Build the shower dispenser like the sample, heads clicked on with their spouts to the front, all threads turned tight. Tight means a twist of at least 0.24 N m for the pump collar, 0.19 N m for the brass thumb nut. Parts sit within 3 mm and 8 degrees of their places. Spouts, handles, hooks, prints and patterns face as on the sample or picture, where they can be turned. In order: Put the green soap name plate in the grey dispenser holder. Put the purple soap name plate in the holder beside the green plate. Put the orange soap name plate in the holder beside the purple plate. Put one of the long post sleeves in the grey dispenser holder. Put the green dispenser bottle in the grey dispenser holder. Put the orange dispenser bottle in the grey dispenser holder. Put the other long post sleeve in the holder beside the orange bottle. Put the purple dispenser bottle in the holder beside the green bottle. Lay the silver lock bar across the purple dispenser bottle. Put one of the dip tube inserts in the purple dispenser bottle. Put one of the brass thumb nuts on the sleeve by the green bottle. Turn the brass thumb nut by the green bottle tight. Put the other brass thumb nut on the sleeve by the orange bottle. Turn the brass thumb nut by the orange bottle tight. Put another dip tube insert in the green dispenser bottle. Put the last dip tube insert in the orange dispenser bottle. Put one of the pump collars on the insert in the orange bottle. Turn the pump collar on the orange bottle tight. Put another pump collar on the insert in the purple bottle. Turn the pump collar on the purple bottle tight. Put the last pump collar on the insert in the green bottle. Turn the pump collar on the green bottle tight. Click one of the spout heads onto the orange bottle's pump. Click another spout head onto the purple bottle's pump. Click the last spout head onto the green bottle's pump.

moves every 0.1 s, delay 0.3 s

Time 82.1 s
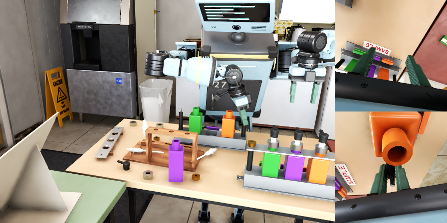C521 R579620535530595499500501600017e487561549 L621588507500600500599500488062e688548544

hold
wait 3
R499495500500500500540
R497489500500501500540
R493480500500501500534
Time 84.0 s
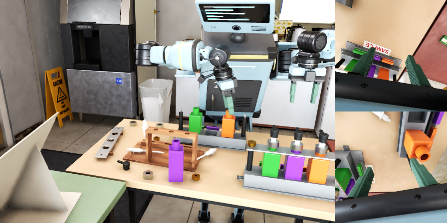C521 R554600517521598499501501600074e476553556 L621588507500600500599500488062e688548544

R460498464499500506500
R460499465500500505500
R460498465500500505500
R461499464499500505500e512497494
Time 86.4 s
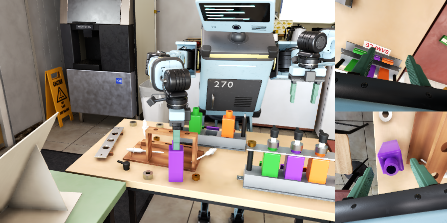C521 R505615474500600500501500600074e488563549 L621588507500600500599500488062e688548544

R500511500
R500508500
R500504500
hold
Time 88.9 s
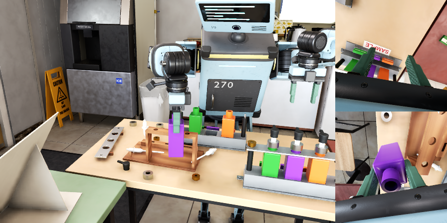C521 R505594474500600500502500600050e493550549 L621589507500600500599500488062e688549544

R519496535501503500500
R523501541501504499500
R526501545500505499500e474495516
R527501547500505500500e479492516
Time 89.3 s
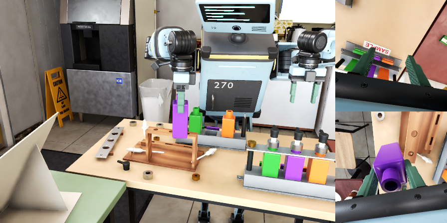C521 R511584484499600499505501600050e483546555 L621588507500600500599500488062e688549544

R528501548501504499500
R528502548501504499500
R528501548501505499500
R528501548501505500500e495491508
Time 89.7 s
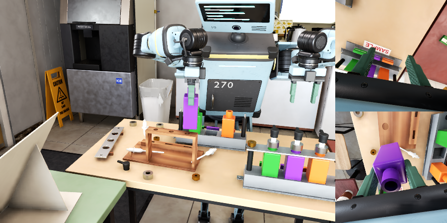C521 R522584503499600499512501599050e473544562 L621588507500600500599500488062e688548544

R528501548500505500500
R528501547500505499500
R526502545501504499500
R522508538501504499500
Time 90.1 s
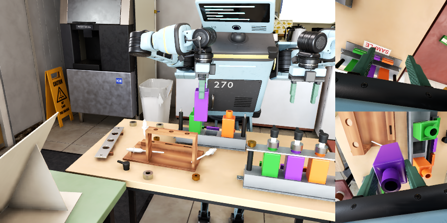C521 R534585523499600499519501598050e470540565 L621588507500600500599500488062e688548544

R517518528e504500497
R511531517501502500500e503505495
R505540507
R501540502
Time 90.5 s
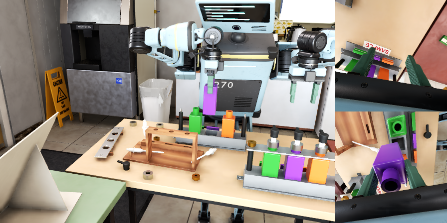C521 R543588541499600499525502597050e471539565 L621588507500600500599500488062e688548544

R500534500
R500524500
R500515500
R500508500
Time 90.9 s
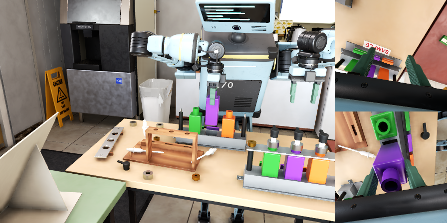C521 R545604544499600500526501597050e471546562 L621588507500600500599500488062e688548544

hold
hold
R500500500
R500503499499500500500
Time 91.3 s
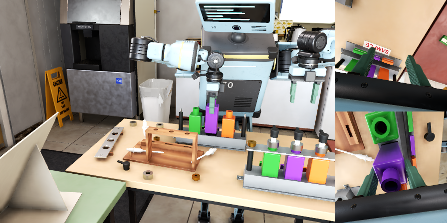C521 R545610544499600499526501597050e471548561 L621588507500600500599500488062e688548544

R500506499
R500508500
R500508500
R500507500
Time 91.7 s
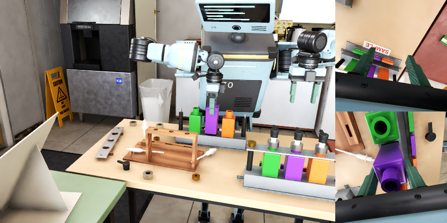C521 R545611544499600499526502597050e471549561 L621588507500600500599500488062e688548544

R500506499e500498500
Re500499500
hold
R500500500
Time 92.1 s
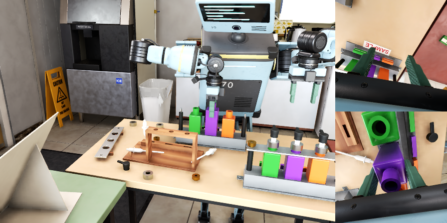C521 R545614544499600499526501597050e471550560 L621588507500600500599500488062e688548544

hold
R500500500
R500504499
R500508499
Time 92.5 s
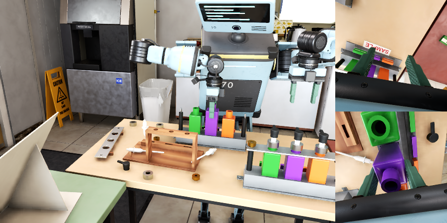C521 R546614544499600499526501597050e471550560 L621588507500600500599500488062e688548544

R500513499
R500514500
R499512500
R499508500
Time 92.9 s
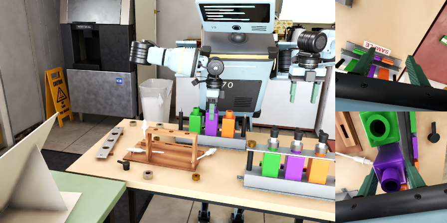C521 R546618544499600499526501597050e471552560 L621588507500600500599500488062e688548544

R500504499
hold
hold
R500502500499500499512
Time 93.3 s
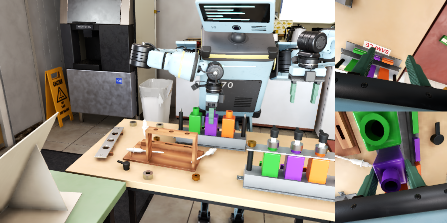C521 R545621544499600499526501597050e471554559 L621588507500600500599500488062e688548544

hold
hold
hold
hold
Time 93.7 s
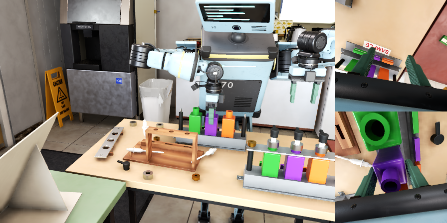C521 R545622544500600499526501597062e471555559 L621588507500600500599500488062e688548544

hold
R500494500500500500511
R500487500e501491502
R500478500e501484504
R500471500
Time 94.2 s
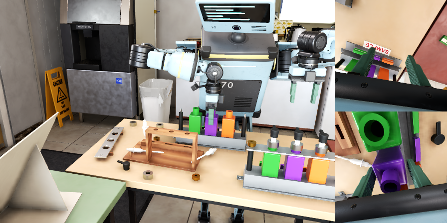C521 R545621544500600498526502597072e471554560 L621588507500600500599500488062e688548544

R499467500500502500500
R496467500500505500500
R484472500501510500500
R470479500501515500500
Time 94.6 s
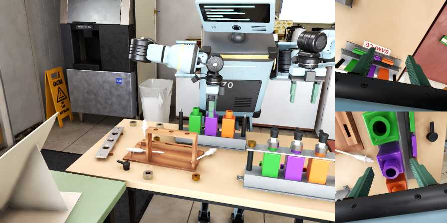C521 R545609544500600498527502596073e471547562 L621588507500600500599500488062e688548544

R457489499500519500500e470500530
R450498500500520500500e465506536
R447505500500519500500e466512538
R447508499501519500500e469515538
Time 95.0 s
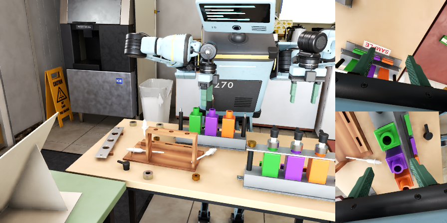C521 R534600544500600499546501589073e462545571 L621588507500600500599500488062e688548544

R447510499501518501500e472516538
R447512499500517501500
R448514499500517500500
R448514499500517500500
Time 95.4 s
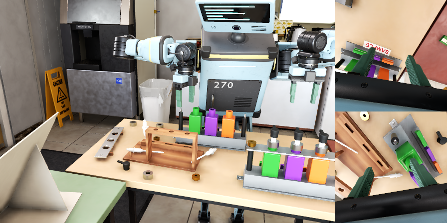C521 R511603544500600499569500572073e448551588 L621588507500600500599500488062e688548544

R448514500500517501500
R449515499500516501500
R449516499500516500500
R449516499500517500500
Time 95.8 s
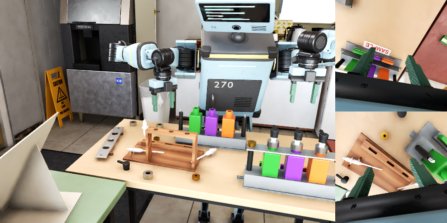C521 R488609543501600499585500552073e440560604 L621588507500600500599500488062e688548544

R449517499500517501500
R449517499500516501500
R450518499500516500500
R452519500500517500500
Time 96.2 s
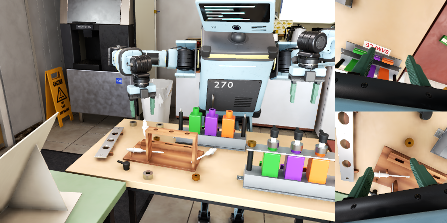C521 R466616543501600499596500529073e437565615 L621588507500600500599500488062e688548544

R457520500500516501500
R463519499500514501500
R471518499500511501500
R480516500500509500500
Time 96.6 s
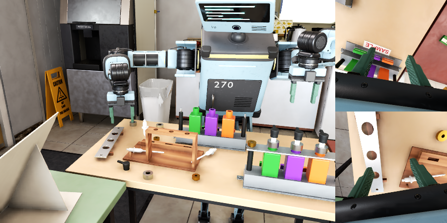C521 R446624543501600500600499505073e437568620 L621588507500600500599500488062e688548544

R490513500500505500500
R497510500500502500500
R500505499
hold
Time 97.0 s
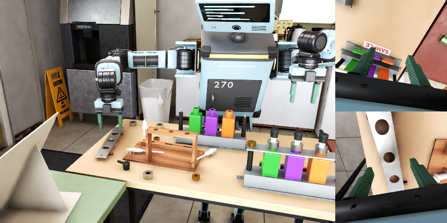C521 R437631543501600500600499492073e437569620 L621588507500600500599500488062e688548544

hold
R500500500
hold
R500503500
R500508500
R500515500
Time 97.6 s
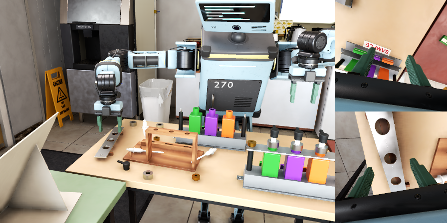C521 R436632543501600500600499491073e437569619 L621588507500600500599500488062e688548544

R500520500500501500500
R499520500
R499517500
R500512500
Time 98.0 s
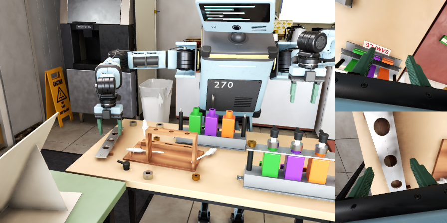C521 R436638543501600500600499491073e437570618 L621588507500600500599500488062e688548544

R500508500
hold
hold
hold
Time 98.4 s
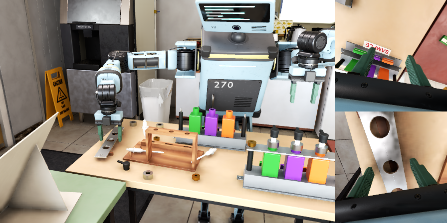C521 R436644543501600500600499491073e437571617 L621588507500600500599500488062e688548544

R500500501500500500460
R500500500500500500460
R500500500500500500460
R500500500500500500460
R500500500500500500490
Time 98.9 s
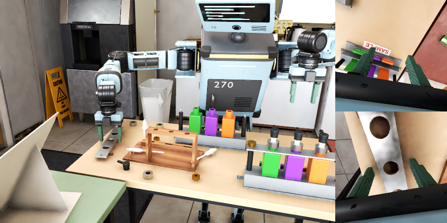C521 R436644543501600500600499491057e437571618 L621588507500600500599500488062e688548544

R500500500500500500490
R500500500500500500490
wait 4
R500495500
R500488500500499500500
R501477500500496500500
R502466500500494500500
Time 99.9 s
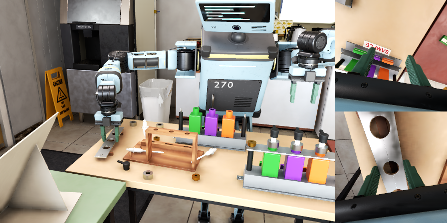C521 R436643543501600500600499491048e437571618 L621588507500600500599500488062e688548544

R504457500500492500500
R507452500500490500500
R511450500500488500500
R515450500500487500500
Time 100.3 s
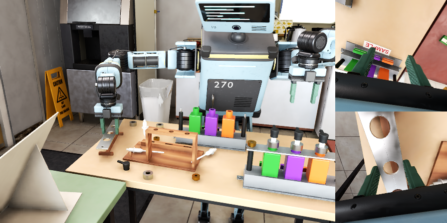C521 R437630543501600500600499499048e437569620 L621588507500600500599500488062e688548544

R521452500500485500500
R527456500500484500500
R534462500500484500500e502489489
R540467500500484500500e503488488
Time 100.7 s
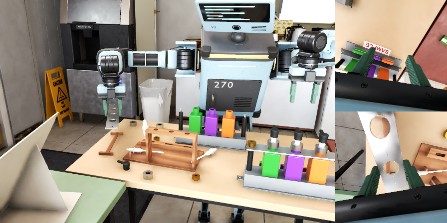C521 R443609543500600499598500519048e437567619 L621588507500600500599500488062e688548544

R544473501500483500500e504488484
R547480501501483500500e504490481
R550486500501484500500e505489479
R552492500500485500500
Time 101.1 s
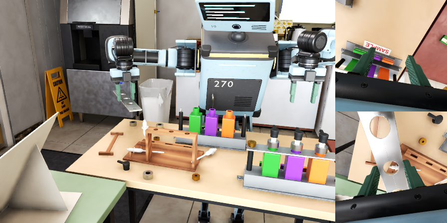C521 R460594543500600499591500542048e438562614 L621589507500600500599500488062e688548544

R552497501500485499500
R552500501500485499500
R552503500500486499500
R553505500500487499500e513488470
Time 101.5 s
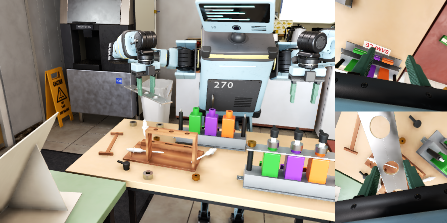C521 R482590544499600500578501563048e440558604 L621588507500600500599500488062e688548544

R552506500500487500500
R552507501500487500500
R552508501500486499500
R551508500500486499500e526492463
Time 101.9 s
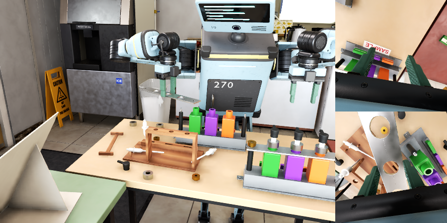C521 R504592544499600500564501577048e446553591 L621588507500600500599500488062e688548544

R551509500500487500500e529491463
R550510500500487500500e531494464
R545511500500487500500e530497468
R538512500500489499500e528499474
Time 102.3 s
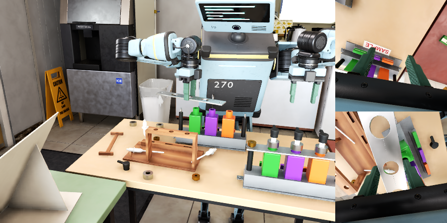C521 R526596544499600500547501588048e457550574 L621588507500600500599500488062e688548544

R528514501500491499500
R519515501500493500500
R510512500500495500500
R503509500
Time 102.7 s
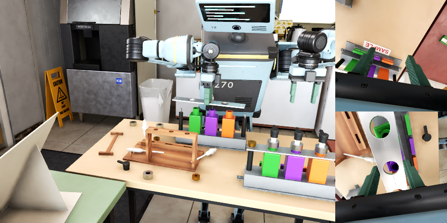C521 R543602544499600500531501595048e469549563 L621589507500600500599500488062e688548544

R500504500
hold
hold
R499502500
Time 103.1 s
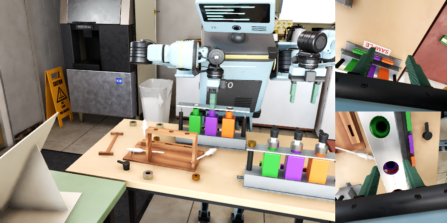C521 R546606544499600500527501596048e471551560 L621588507500600500599500488062e688548544

R498505500501500499500
R499506500
R500506500
R500507500
R500509500
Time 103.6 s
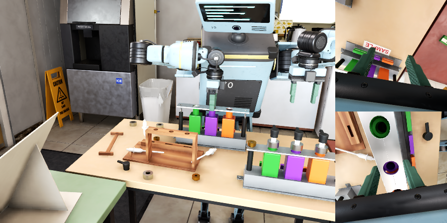C521 R545607544500600501527499596048e470553560 L621588507500600500599500488062e688548544

R500512500
R500513500
R500514500
hold
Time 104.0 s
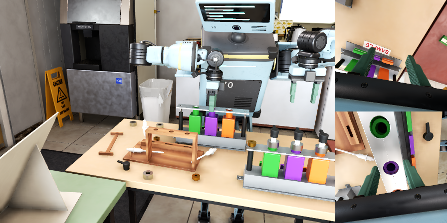C521 R545608544500600500527500596048e470553560 L621588508500600500599500488062e688548544

hold
R500506500
R500499500
R500497500
R501497500
R501499501
R501501500
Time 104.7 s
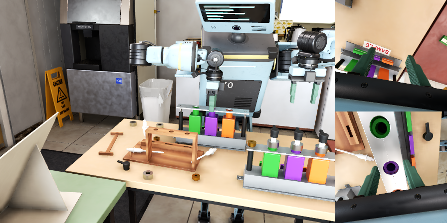C521 R545607544500600501527499596048e470553560 L621589507500600500599500488062e688548544

R500504500
R500507500
R500509500
R500508500e499501500
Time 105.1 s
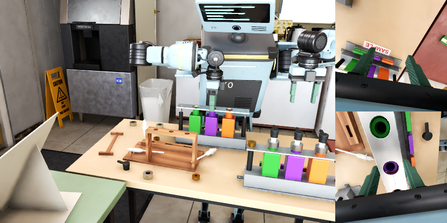C521 R546607544500600500527500596048e470553560 L621588507500600500599500488062e688548544

R500504500
hold
hold
R500500500
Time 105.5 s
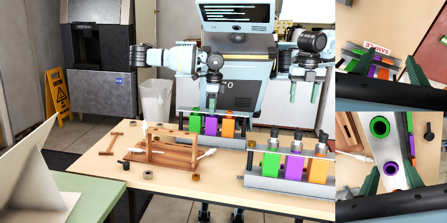C521 R545611544500600501527499596048e470554560 L621588507500600500599500488062e688548544

hold
R500502500
R500504500
R499505500
R499505500
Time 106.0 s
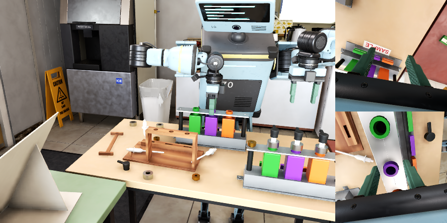C521 R545611544500600501527500596048e470555560 L621588507500600500599500488062e688548544

R500505500
R500504500
hold
hold
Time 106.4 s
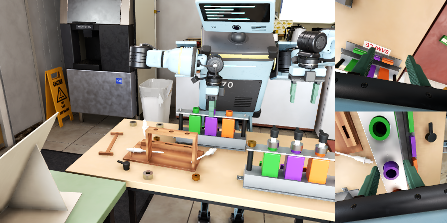C521 R545614544500600501527500596048e470556560 L621588507500600500599500488062e688548544

R500501500500500500513
hold
hold
R500501500
hold
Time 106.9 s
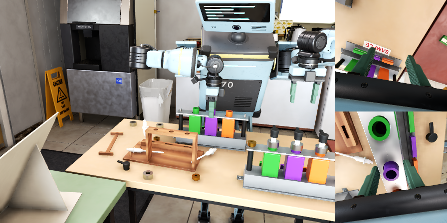C521 R545614544500600500527500596060e470556560 L621588507500600500599500488062e688548544

hold
hold
R500494500
R500488500
R500479500
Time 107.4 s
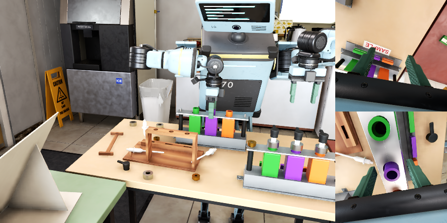C521 R545614544500600500527500596061e470556560 L621588507500600500599500488062e688548544

R498474499
R489474494
R479478489500501500500
R467483483500501499500e478497520
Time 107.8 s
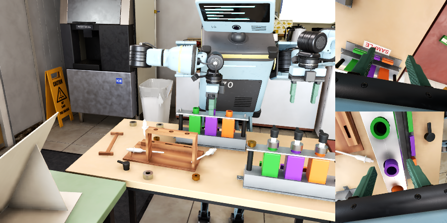C521 R545608544500600500527500596061e470553561 L621588507500600500599500488062e688548544

R458487479499501499500e475500524
R454489477499501499500e476503524
R453492476e480505521
R453494476500501499500e482506520
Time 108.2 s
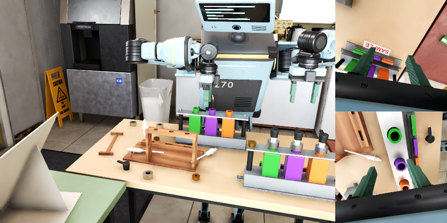C521 R534599538501600500528500596061e462551569 L621588507500600500599500488062e688548544

R453495476e485507517
R452495476499501499500e488505515
R452496476e490505513
R452497476e492504511
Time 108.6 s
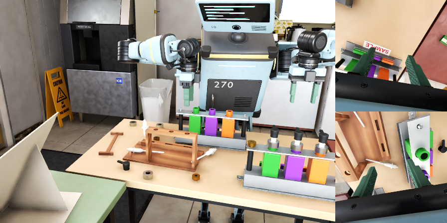C521 R514595528503600500529499596061e453554577 L621588507500600500599500488062e688548544

R453498475499501500500e495503507
R457501477e497503504
R461505480499501499500e498504502
R468509483
